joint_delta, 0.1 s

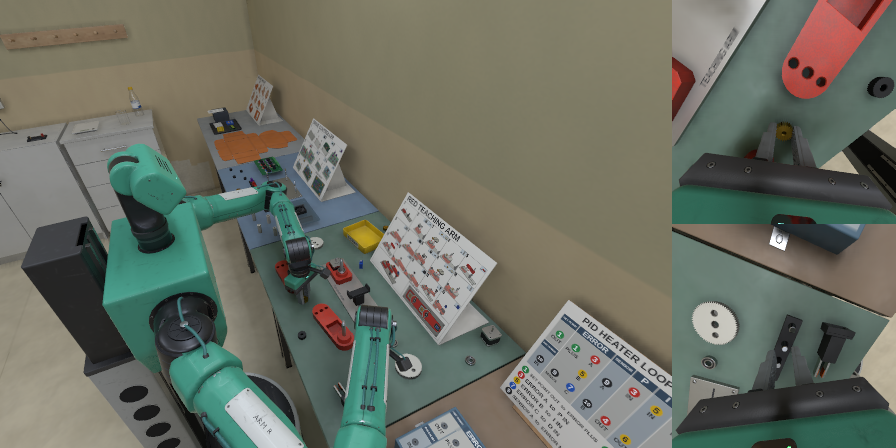R joints 82 70 -89 126 84 -86 -64, 452 -324 862, 0 0 -100, -87 -50 0, 23. L joints 74 27 -89 125 75 -93 38, 396 42 823, 0 0 -100, -86 -51 0, 22. Torso joints 558. Base. Camera 183 -775 1713, 32 75 -58, 91 -42 -4

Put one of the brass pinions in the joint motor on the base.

L521517526489534488489478 B500500500
